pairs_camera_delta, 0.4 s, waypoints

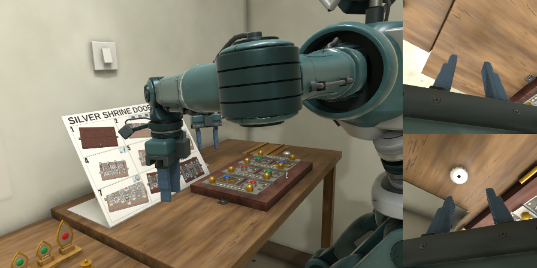R 26 48 1122, 9 100 3, 97 -10 21, 51. L -65 121 630, 5 98 21, 29 -21 93, 40. Base. Camera 359, -5 -98 -21

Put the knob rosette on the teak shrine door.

R: position x=-17 y=+17 z=+10 rotation rx=+0.5 ry=-0.3 rz=+0.2 | L: position x=+0 y=+0 z=+0 | base forward=+0 left=+0 turn_left=+0.0
